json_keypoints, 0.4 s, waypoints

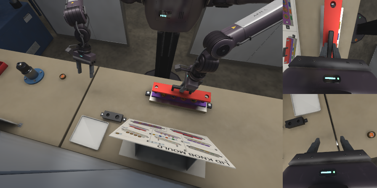R 421 -430 144, 49 -12 -87, -25 -97 -1, 70. L 439 100 143, -2 -22 -97, -100 8 1, 16. Base. Camera 825 -18 767, -45 -12 -88, -17 98 -4
{"right": {"points": [362.9, -415.8, 247.6, 432.1, -386.7, 143.9, 410.2, -473.5, 143.4]}, "left": {"points": [442.2, 126.5, 259.8, 421.4, 101.2, 143.0, 457.1, 98.5, 142.7]}, "base": [0.0, 0.0, 0.000]}

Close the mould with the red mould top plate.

{"right": {"points": [363.0, -416.1, 248.0, 432.3, -387.0, 144.3, 410.3, -473.8, 143.8]}, "left": {"points": [440.8, 126.8, 253.8, 423.7, 101.1, 136.9, 452.1, 98.9, 136.7]}, "base": [-0.4, -0.5, 0.000]}
